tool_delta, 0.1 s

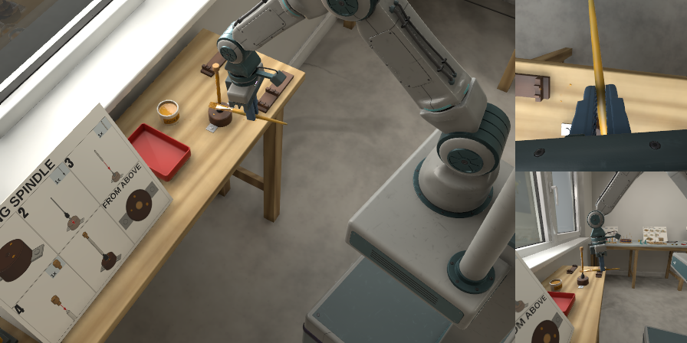R -24 1182 966, 12 99 -4, -35 0 -94, 9. Base. Camera 1276, -1 83 56, 100 1 0

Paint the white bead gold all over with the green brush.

R500523468495502510491 B500500500
